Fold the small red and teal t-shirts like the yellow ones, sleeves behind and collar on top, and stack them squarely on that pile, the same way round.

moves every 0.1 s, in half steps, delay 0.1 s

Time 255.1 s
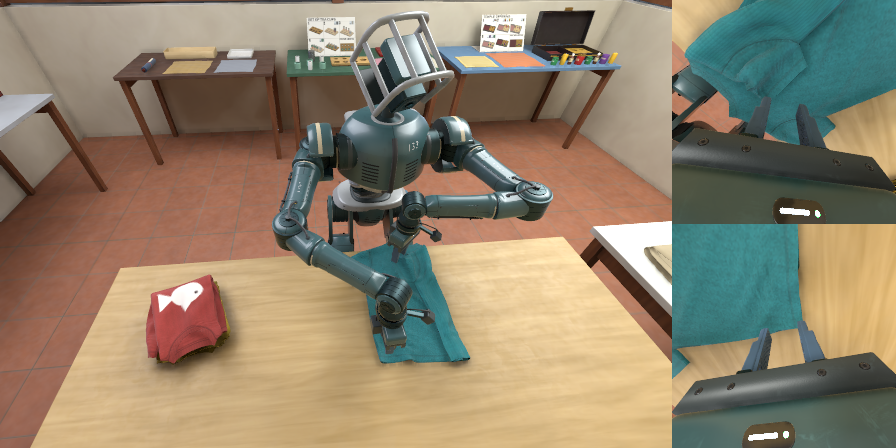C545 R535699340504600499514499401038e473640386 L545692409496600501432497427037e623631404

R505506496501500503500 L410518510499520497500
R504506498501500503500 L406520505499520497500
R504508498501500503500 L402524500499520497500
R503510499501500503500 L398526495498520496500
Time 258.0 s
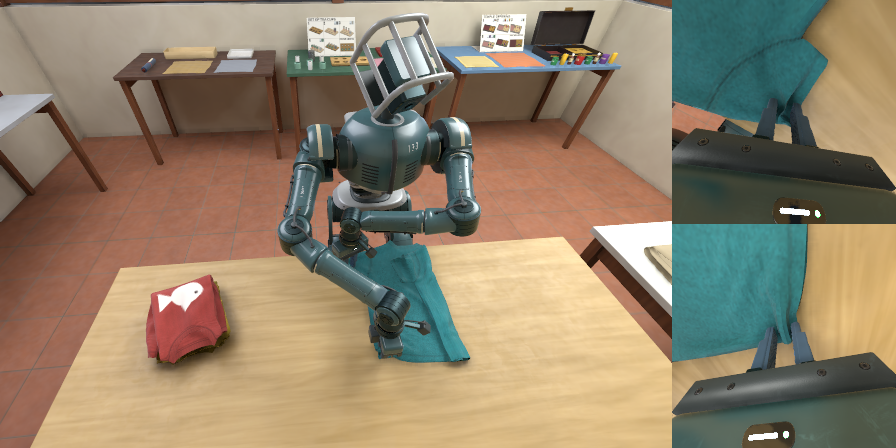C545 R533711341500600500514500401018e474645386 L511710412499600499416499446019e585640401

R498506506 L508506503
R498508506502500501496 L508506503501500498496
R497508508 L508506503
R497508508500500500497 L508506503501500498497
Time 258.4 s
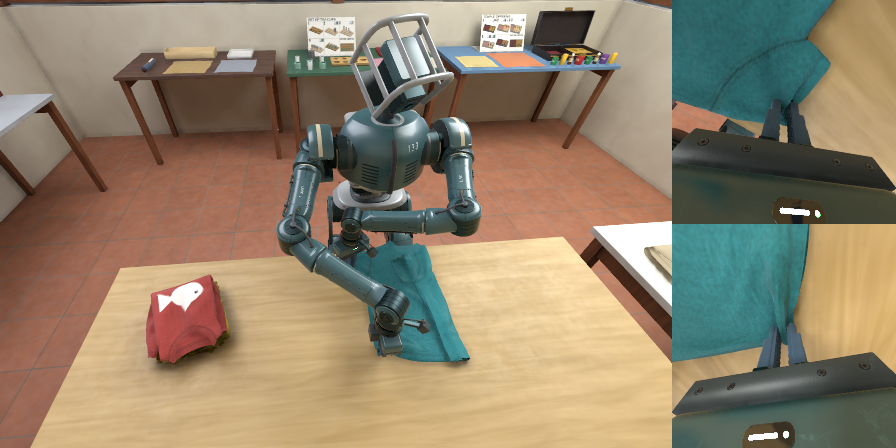C545 R533711342500600500514500401011e473645386 L512710412500600500416499446011e585640401

R498508506 L508506503
R498508506502500501495 L505506503500500500495
R497508508 L507506504
R497508508 L508506503501500498500
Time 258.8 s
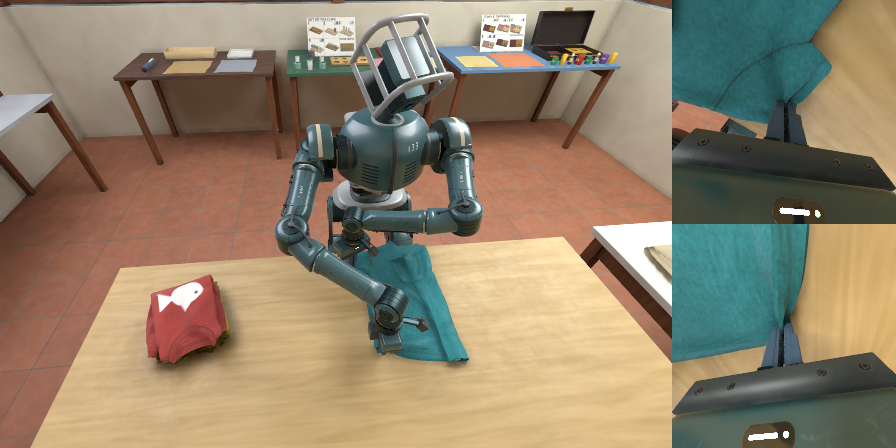C545 R533711343500600499514499401003e472645387 L513710413499600499416499446003e586640401

hold
hold
hold
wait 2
R499504502503516499500 L502498501500502500500
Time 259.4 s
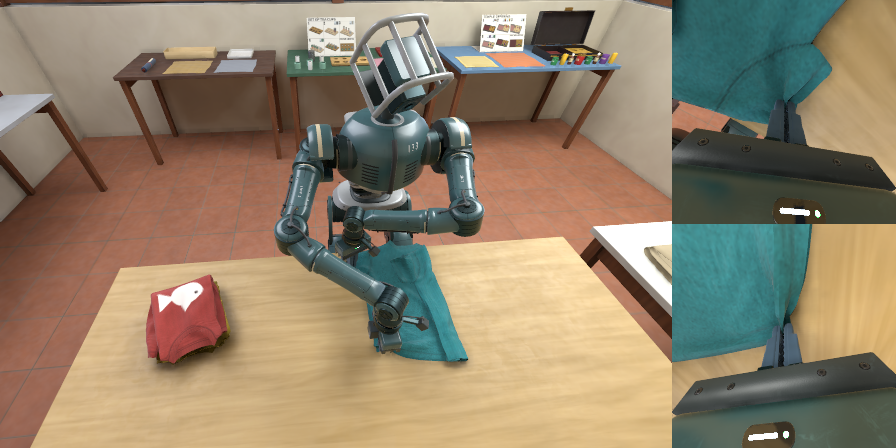C545 R533711343500600499514499401003e472645387 L514710413499600500416499446003e587640401

R501500503504532498500 L502490501501504503500
R501496503505538496500 L502484501501506506500
R502494501505540496500 L503482502500506507500
R503492499504540498500 L504480501500506507500
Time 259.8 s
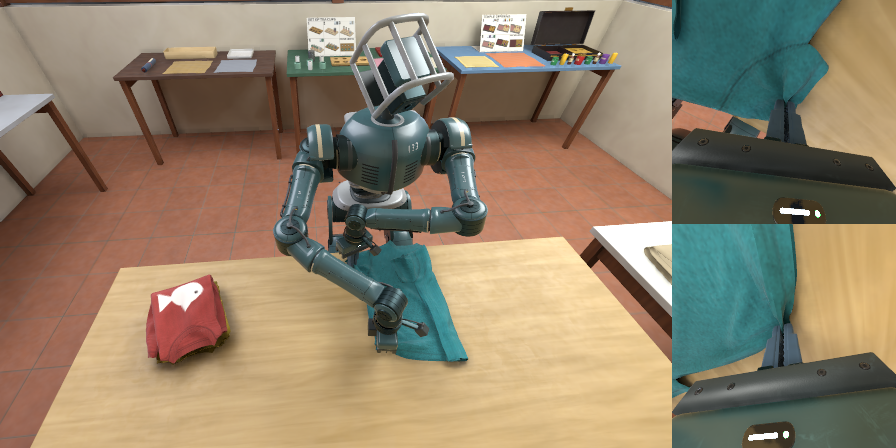C545 R533710344503600502488503401003e472646387 L514707414496600500414496449003e589639400

R504490501504538498500 L504480501500508507500
R506488502504538498500 L506480502500508507500
R504488501506538499500 L509480501500508507500
R507490500506538499500 L512478500500510507500
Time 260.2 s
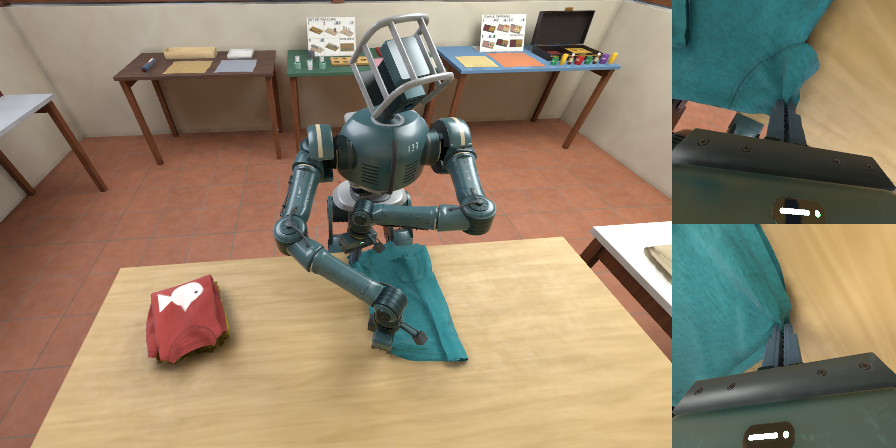C545 R534708344505600505460506409003e472645387 L516702414490600500412491454003e594638400

R509490501506538499500 L513478502500510507500
R511490502506536499500 L517478504500510507500
R513488502506536499500 L519478503499510509500
R516488501506538499500 L521478502501510510500
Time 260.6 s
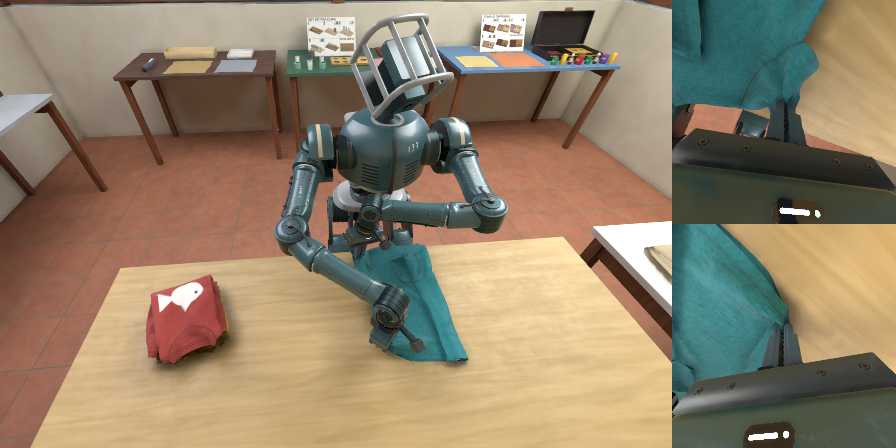C545 R536706344507599507436510424003e473645386 L519697414484599501409486461003e601636400

R516490501506538499500 L522480503501510510500
R515492503506538499500 L526480505501510510500
R517492504507538500500 L528482504501510510500
R518490502507538500500 L531482504501512510500
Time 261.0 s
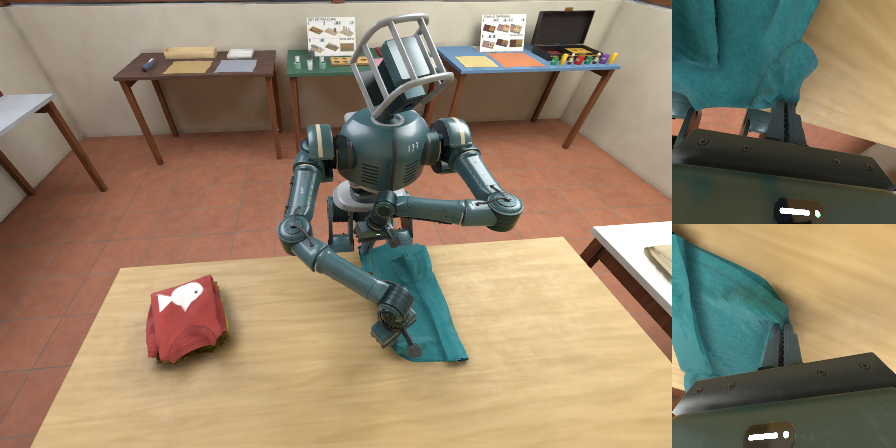C545 R540703345510599510417514446003e476645386 L525693415477597502408479468003e612635401

R521492502507536500500 L533484505499512509500
R521494502507536500500 L534488506501512510500
R522494503507538500500 L534490506500512512500
R522494503509538501500 L536490504500512512500
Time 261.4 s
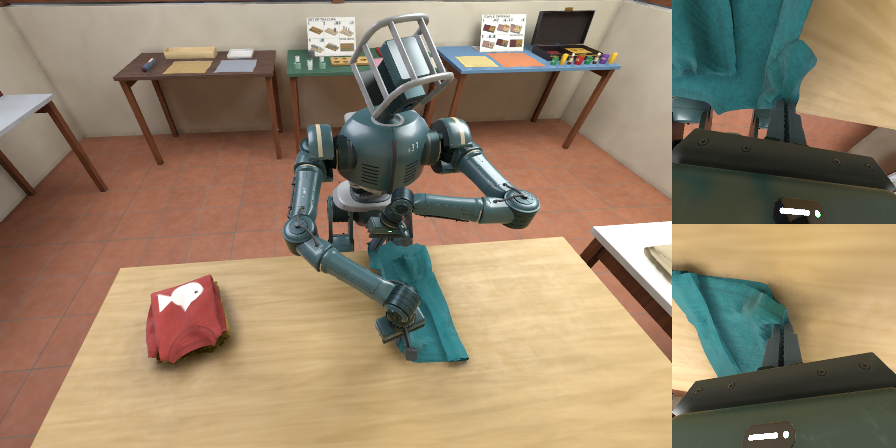C545 R544702345512599512406515469003e478645386 L531690416471595504407472476003e621635404

R522496503509536501500 L537492505501512510500
R522498503509536501500 L537496505501512510500
R524498504508538503500 L537500505500512512500e557506533
R522500503508538503500 L536502507500512512500e556502535
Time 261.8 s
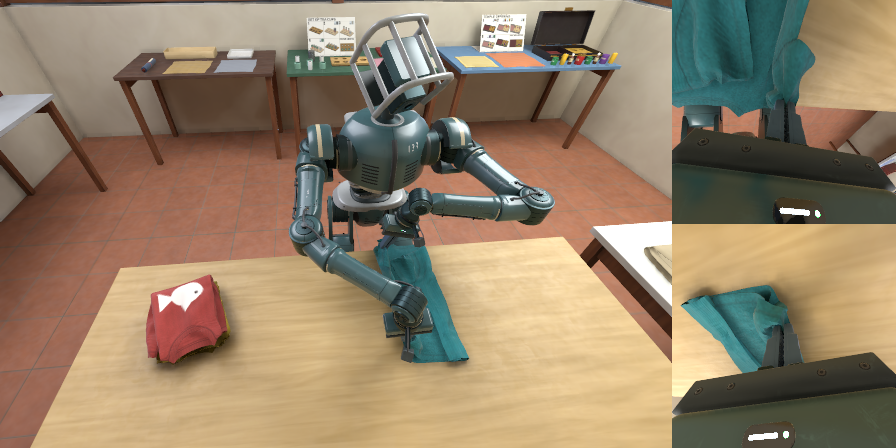C545 R549701346515598514401515497003e482645386 L540688417463593507408465484003e633637409

R522500503509536501500 L534504506501512510500e549508535
R521502502509536501500 L533506505501510510500
R521504502508538503500 L533508505501510510500
R519504503509538504500 L533512505501512510500
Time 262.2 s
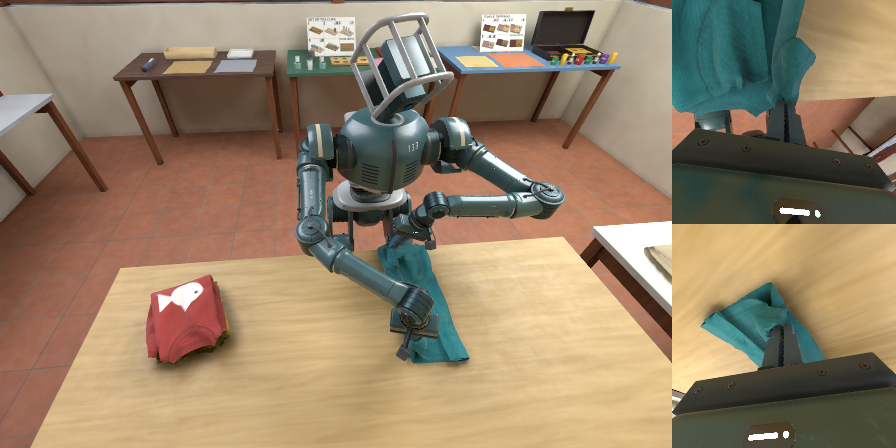C545 R554701346518597516405512529003e487645386 L548690418456589511410456493003e647640419

R518504502511536502500 L528514504498512511500
R516506501511536502500 L526514505499510509500
R515508503509536504500 L524516504501510510500
R513508502509536504500 L522518503501510510500
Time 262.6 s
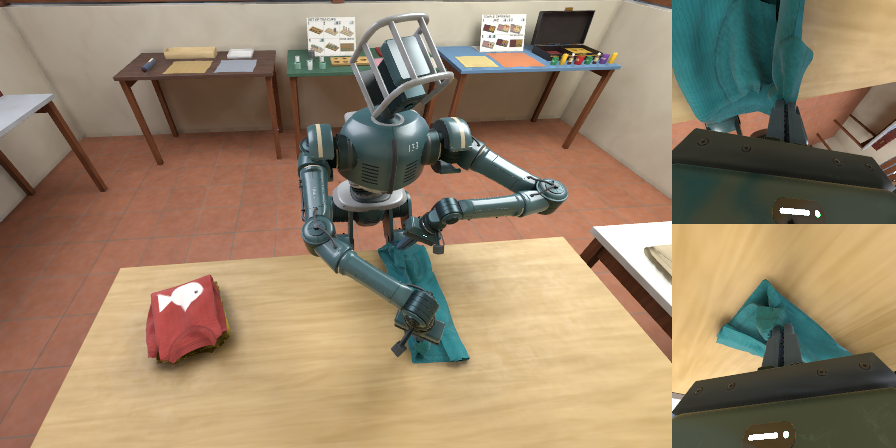C545 R558703347520596519417507555003e491646386 L554693419450586514414450500003e655643428

R513508502512536503500 L521518502499510509500
R512508500512536503500 L518520502499510509500
R509508501511536505500 L515520503499510509500
R509508501511536505500 L512520503501510510500
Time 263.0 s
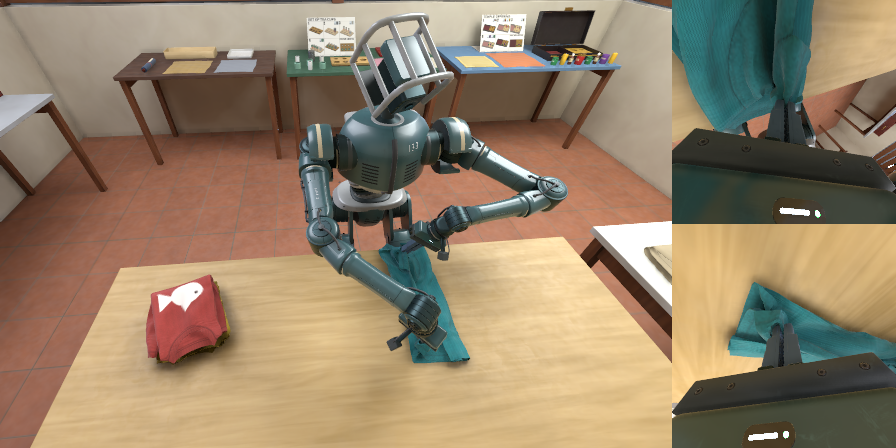C545 R560704347522595521432500573003e493647387 L558697419446583517417445506003e658645432

R507508500511536505500 L511520502500508507500
R506510499511536505500 L506518502500508507500
R504510501511536505500 L504518501500508507500
R503508499511536505500 L504518501500508507500
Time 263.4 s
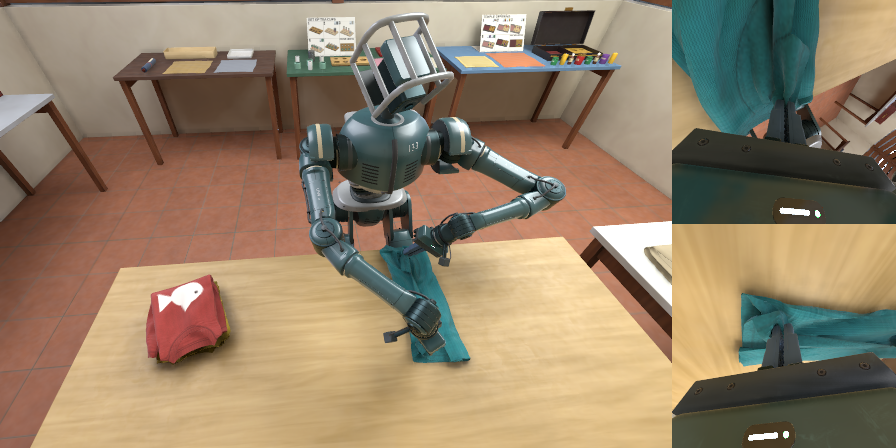C545 R561706347525594523458489590003e495648387 L560701420442579521421439512003e660648437

R503508499513536506500 L503516502501506506500
R503508499513536506500 L502514501499506504500
R501508498511534505500 L502514501499506504500
R498506499508520503500
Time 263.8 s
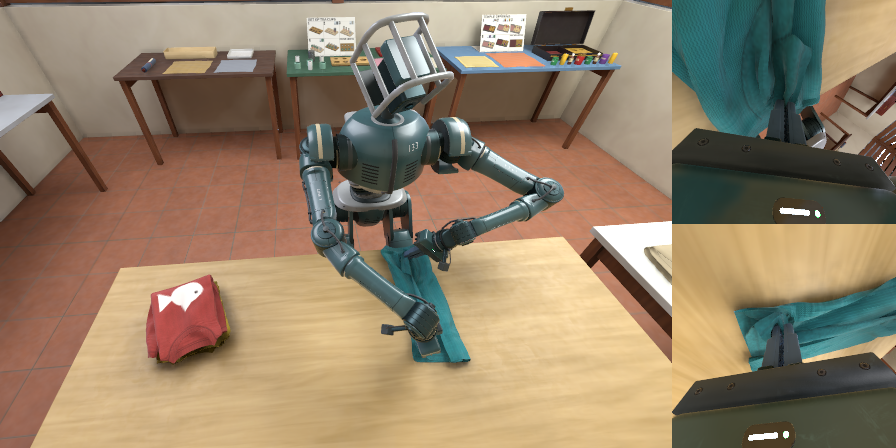C545 R562708347527593525483479596003e496649388 L560704420440577524424436516003e660650438

hold
R498504499500502500500
R499504497
R499502497497498501500
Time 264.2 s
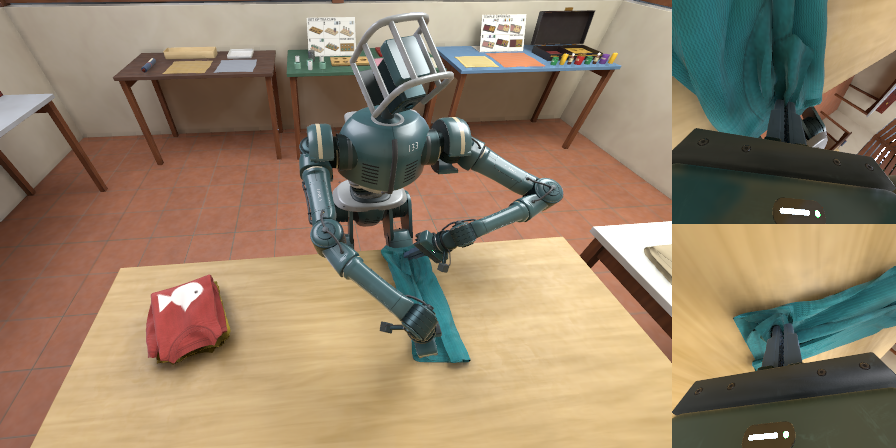C545 R562708348528592526486477596003e496649388 L560705420440577524425436516003e660650438

R500498500494484498500 L500494500500498500500
R498496499489472495500 L500488500499496497500
R498492499486466496500 L500484500501496496500
R497490498486464496500 L497482501502494494500
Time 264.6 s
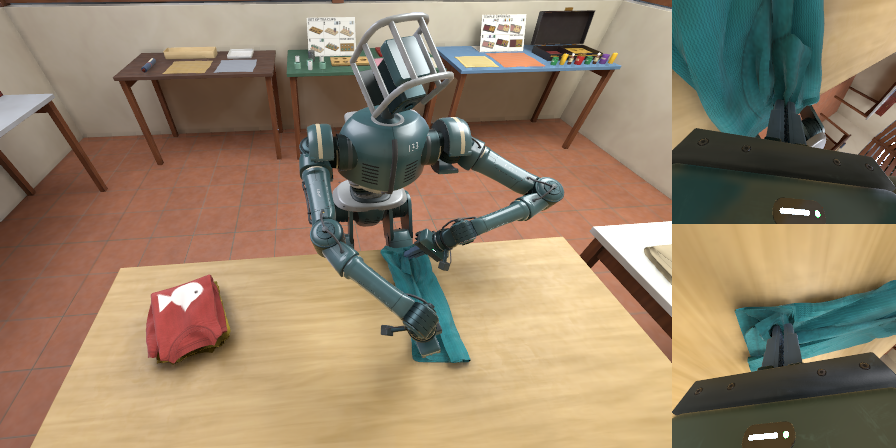C545 R562707347526593524469484594003e495648388 L561702420441578522423438514003e661649438

R497488498487464494500 L496482499500494493500
R497486498487464494500 L496480499500494493500
R496486499487464494500 L493480500500492493500
R494488498489464495500 L490478501500492493500
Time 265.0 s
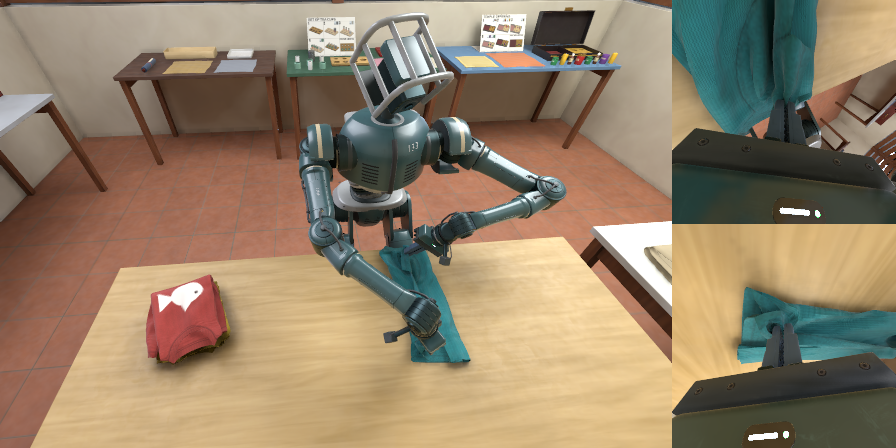C545 R561704347524595522444495583003e494647387 L559698420444581519419442509003e660647436

R491488499489464495500 L487478498500492493500
R491488499489464495500 L485478497500492493500
R489486498489464495500 L485478497501492491500e483482472
R489486498489464498500 L483476496501492491500e482476469
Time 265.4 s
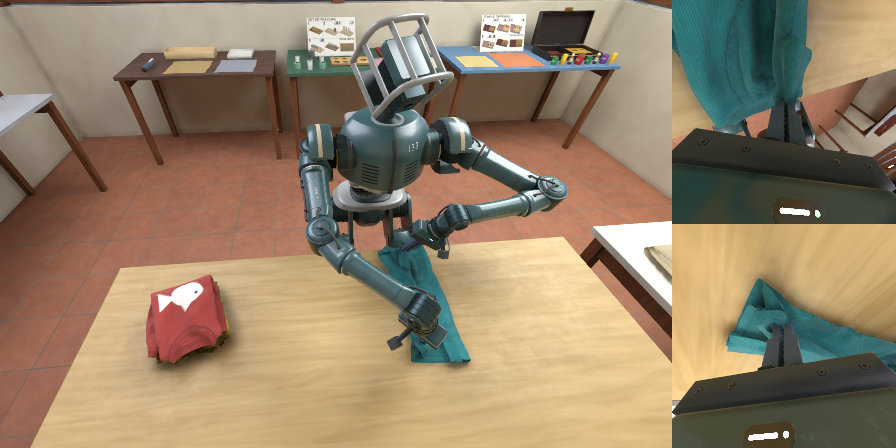C545 R559701347521595521423503564003e492645386 L556693419448584516415447504003e657644431

R487488498489464498500 L478478497501490491500
R485488497491464496500 L475480498499490490500
R482490498491464496500 L473480497499490490500
R482490498491464496500 L472482496499490490500
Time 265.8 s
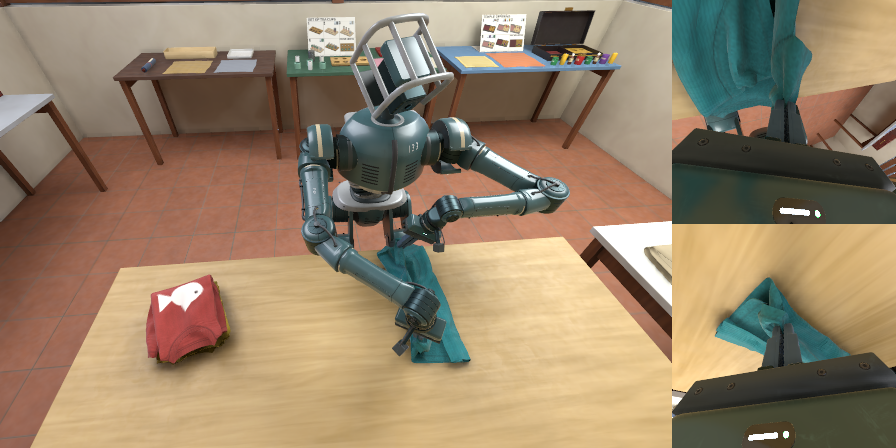C545 R556699346519596519411509544003e490644386 L552689419453587513412453498003e653640425

R481490497491464496500 L470484495499490490500
R481490497491462496500 L467486495501490491500
R481494497491462496500 L466488494499488490500
R479496496492464497500 L466490494500488488500
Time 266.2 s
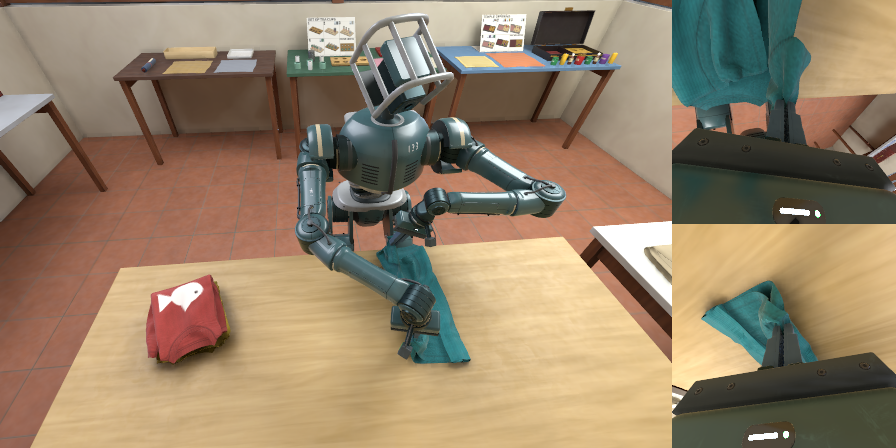C545 R552697346516597517402514516003e486643385 L545686418459591509409459491003e644637416

R478496497492464497500 L464492496500490488500
R478496497491464499500 L463496495499490490500
R478498497491462499500 L463498495499488490500
R478500497492462497500 L463502495500488488500
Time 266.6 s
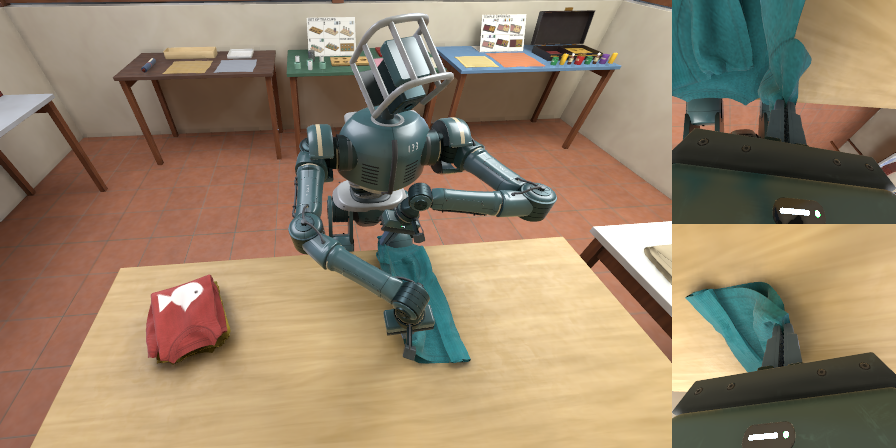C545 R547696345513598515403516484003e482642385 L536684417466594506407468482003e629632407

R476502496494464498500 L463504495500488488500
R478504497494464498500 L463506495499490490500
R481504497493462500500 L467510495499490490500
R481506497493462500500 L469512496499488490500
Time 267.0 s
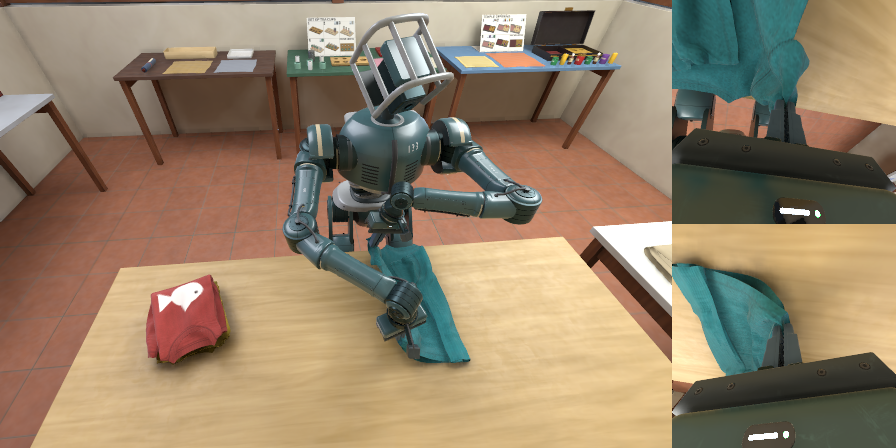C545 R542697345511599513410515460003e479642385 L529685416473596504406475475003e619631403

R481506497494462498500 L469514496499488490500
R481508497494464498500 L472516496499490490500
R483510496494464498500 L473518497501490491500
R487510498494462498500 L476520496501490491500
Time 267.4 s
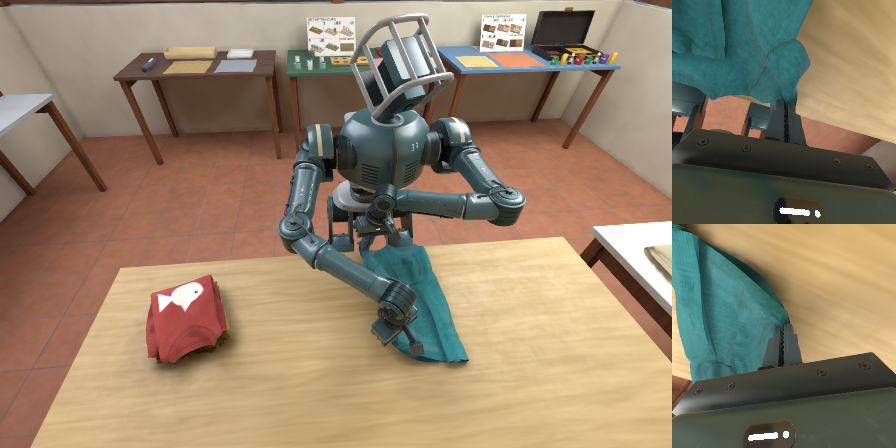C545 R538698344508599511427513433003e475642386 L522689415481598502407483466003e606630400

R487510498494462501500 L478520497499490490500
R487510498494462501500 L479520498499490490500
R489510498496462499500 L482522498500492493500
R491512499496462499500 L485522497500492493500
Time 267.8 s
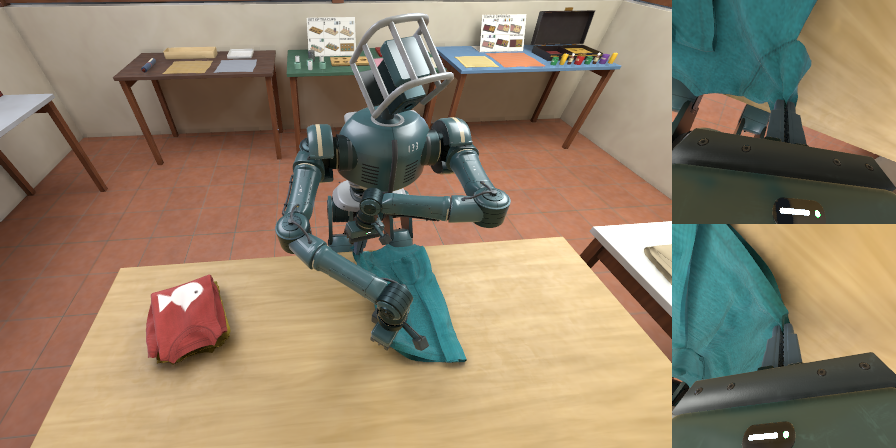C545 R535701343506599509450510414003e474642386 L517694414488599501409489460003e597631400

R493514500494462501500 L489520498500492493500
R493512500494462501500 L491520499501492491500
R494510498496464499500 L493520500500492493500
R497510498497464501500 L493520500500492493500
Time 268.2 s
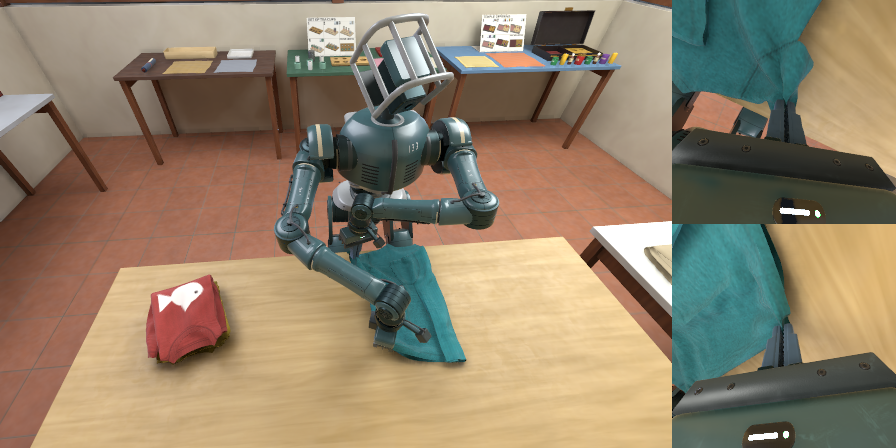C545 R533703343503600507473507404003e473643386 L515698414493600500411494455003e592632400

R498512499496462502500 L496520499500492493500
R498512499496462502500 L498518499500492493500
R497510501496462502500 L497516501499494494500
R500508500497464501500 L499514502501496496500
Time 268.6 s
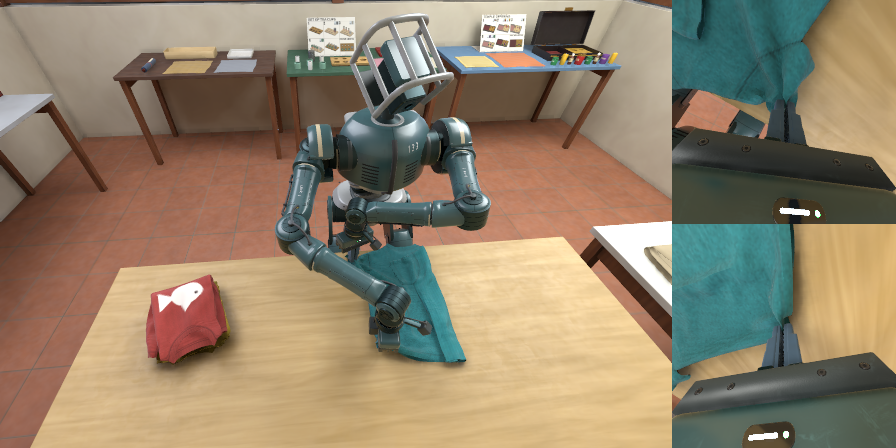C545 R533706343500600504504504400003e473644386 L514703414499600500414499450003e587634400

R500504500497478501500 L500508500
R500502500
hold
hold
hold
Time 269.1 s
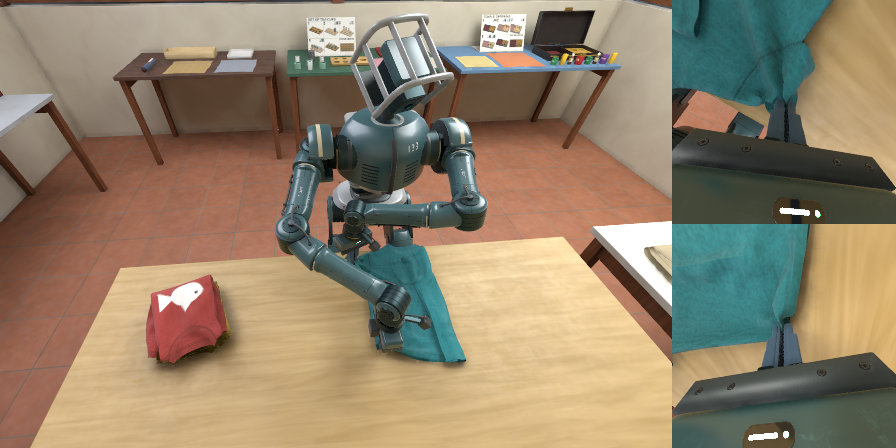C545 R533707343500600503514503401003e473644386 L514704414500600500414500449003e587635400

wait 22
R504492501497500505500 L506482502501500506500
R509484501493500510500 L515466503500502512500
R513480502492500512500 L519460503500504514500
R512482503492500512500 L519462503503504514500
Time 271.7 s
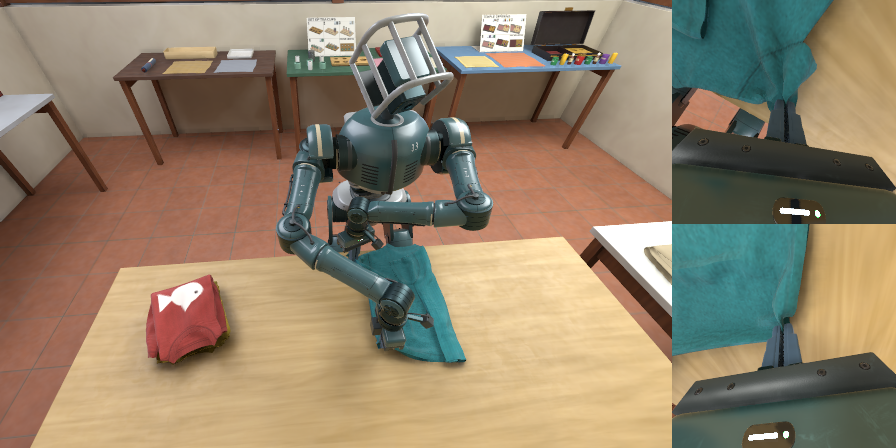C545 R534704343495600500514501401003e476641386 L516699414494600500414495450003e594632400

R511484502491500511500 L521466502503502514500
R513486502491498511500 L522470503501502513500
R513488502491498513500 L524474504501504513500e550492504
R513490502491500513500 L526476505503504514500e555492507
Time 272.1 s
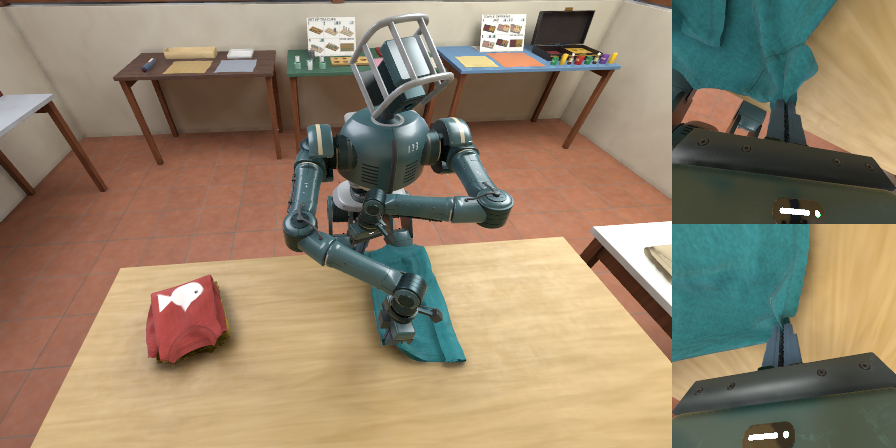C545 R537701344486599494514496401003e481638385 L521691415484599501413486452003e605631400

R512492500492502512500 L528480504502506516500
R512494503492502512500 L531482504502510518500
R515494503491502513500 L533484505501510520500
R513494502491502513500 L536486504502510518500
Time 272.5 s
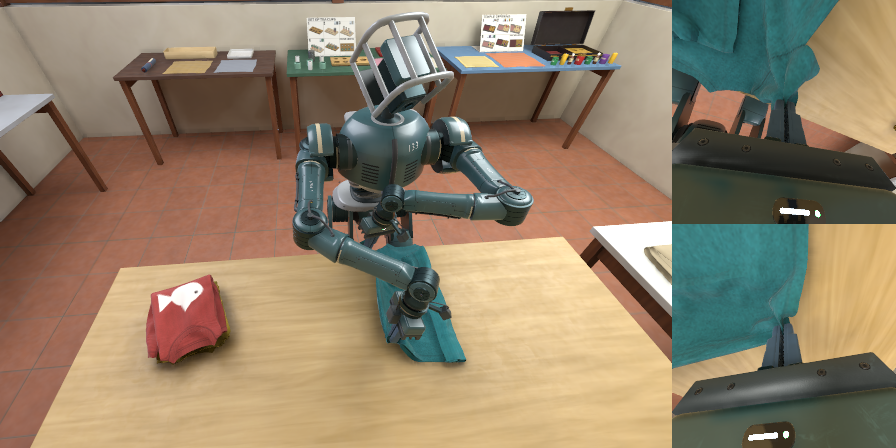C545 R539699344478597489514492401003e485637385 L526687415473596504413477456003e615631402

R513494502493502514500 L536486504502512518500
R515496503493500514500 L536488504502512518500
R515496503493500514500 L537492505501510520500
R513496502492502512500 L537496505501510520500
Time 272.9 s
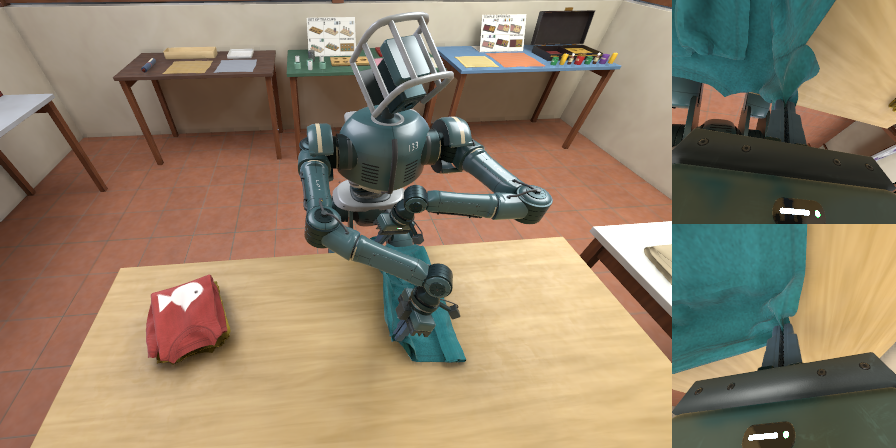C545 R542698345467593483514487402003e493636385 L534684416460591508414466463003e631635408

R511498502491502513500 L536500504501512517500
R513498502491502513500 L533504505499514516500
R513498502493502510500 L534510506497514515500
R511500502495502508500 L534514506497514515500
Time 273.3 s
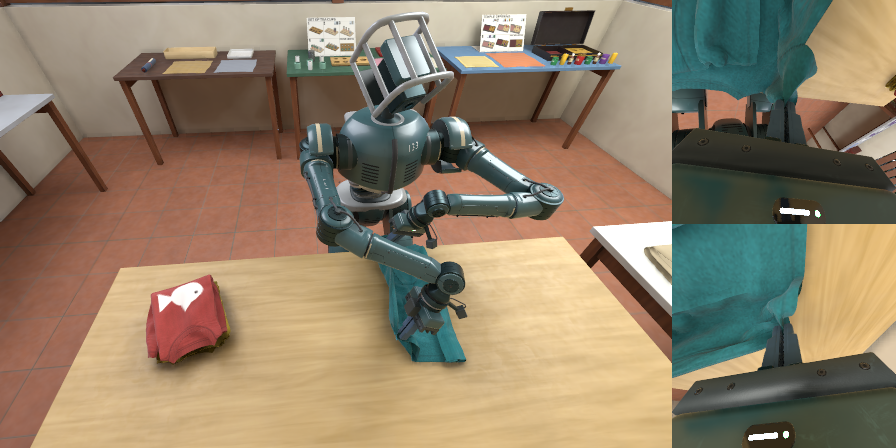C545 R545698345458588479514483402003e501635387 L542684417449585512416454471003e645640418

R511502502494502506500 L533516505497514515500
R511502502494500506500 L531516504497514515500
R509502501494500506500 L528516504497514515500
R511502502494502506500 L524518504496514514500
